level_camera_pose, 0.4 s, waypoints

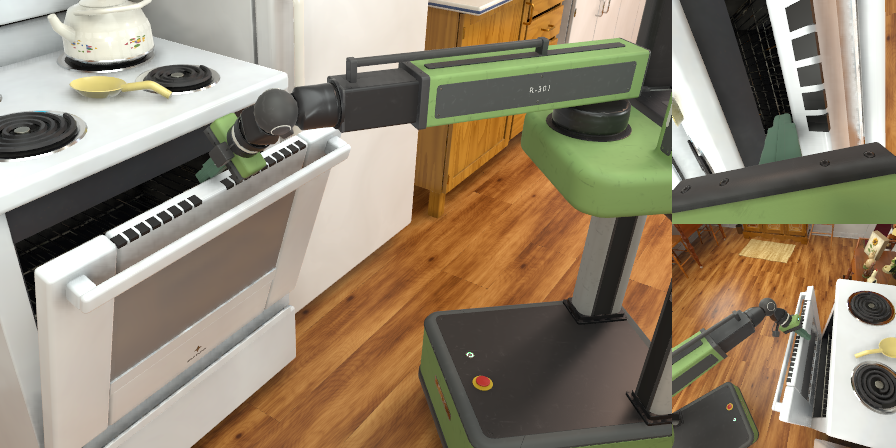R -242 613 1175, -58 68 44, 55 73 -41, 0. Camera 1451, 1 52 85, 100 -1 0
R439653544442568544555573459000

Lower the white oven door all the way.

R452657535447575539560566455003
